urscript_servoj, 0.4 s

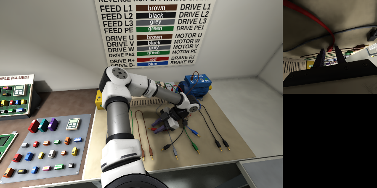R joints -13 101 116 108 82 106 173, 602 -117 16, -7 70 -71, -100 -10 0, 32. Torso joints 664. Base. Head -6 43. Camera 252 -8 608, 72 -7 -69, -10 -100 0
servoj([-0.2206, 1.7564, 2.0282, 1.8868, 1.4248, 1.8543, 3.0118])
rq_move(180)
set_torso([0.664])
set_base([0.000, 0.000, 0.0000])
set_head([-0.0988, 0.7586])

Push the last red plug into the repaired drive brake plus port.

servoj([-0.2182, 1.7566, 2.0287, 1.8887, 1.4283, 1.8542, 3.0148])
rq_move(254)
